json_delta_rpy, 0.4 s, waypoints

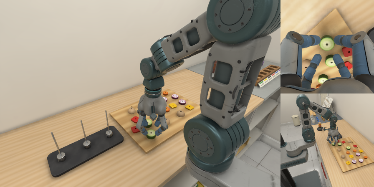R 467 9 62, 0 0 -100, 100 7 0, 48, tips 0 -34 158, 34 0 158, 0 34 157, -34 0 157. Base. Camera 115 343 516, 67 -53 -52, -62 -78 -1

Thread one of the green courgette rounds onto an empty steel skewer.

{"arm": {"position": {"x": 0.5, "y": 0.2, "z": -35.7}, "rotation": {"roll": 0.0, "pitch": 0.2, "yaw": -0.2}, "thumb": {"thumb_x": 0.0, "thumb_y": 0.4, "thumb_z": -0.1}, "index": {"index_x": 0.1, "index_y": 0.0, "index_z": 0.0}, "middle": {"middle_x": 0.0, "middle_y": -0.2, "middle_z": -0.2}, "ring": {"ring_x": -0.1, "ring_y": 0.0, "ring_z": 0.0}}}
